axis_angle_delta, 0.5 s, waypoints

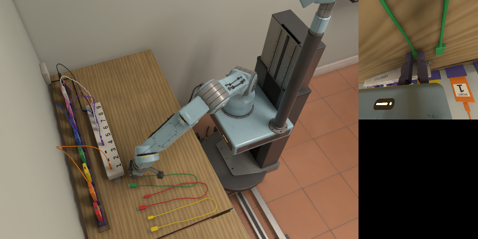R 645 189 15, 31 -13 -94, 41 91 1, 11. Base. Camera 727 872 1303, -23 -55 -80, -93 38 0

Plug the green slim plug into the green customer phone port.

position: -0.1 -0.2 1.2; rotation: 0.05 0.00 -1.00 1.0; gripper: 0.0
base: 0.0 0.0 0.0
